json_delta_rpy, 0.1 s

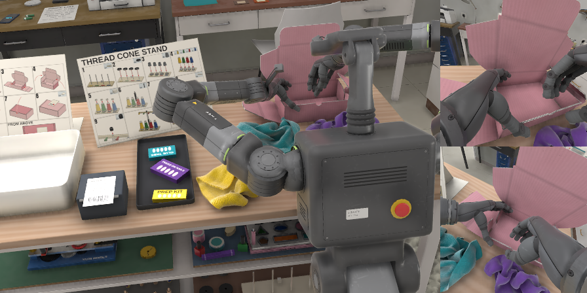R 555 -18 124, -12 32 -94, 99 7 -10, 31, tips 15 24 124, 21 70 125, 4 70 126, -12 71 121, -28 72 109. L 615 35 69, 7 -76 -64, -99 0 -11, 96, tips 16 24 116, 21 -117 118, 4 -117 118, -11 -117 115, -29 -114 95. Base. Camera -812 390 856, 83 -5 -56, -10 -99 -5

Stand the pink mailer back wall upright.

{"right": {"position": {"x": 1.4, "y": -7.6, "z": 6.5}, "rotation": {"roll": 0.2, "pitch": -1.8, "yaw": 1.2}, "grip": 0.37, "thumb": {"thumb_x": 0.0, "thumb_y": 3.9, "thumb_z": 0.1}, "index": {"index_x": 0.3, "index_y": -3.2, "index_z": 0.0}, "middle": {"middle_x": 0.0, "middle_y": -2.7, "middle_z": 0.1}, "ring": {"ring_x": 0.1, "ring_y": -2.7, "ring_z": -0.1}, "little": {"little_x": -0.1, "little_y": -4.4, "little_z": -0.3}}, "left": {"ring": {"ring_x": -1.7, "ring_y": -0.1, "ring_z": 0.8}, "little": {"little_x": 0.2, "little_y": 1.0, "little_z": 0.8}}}
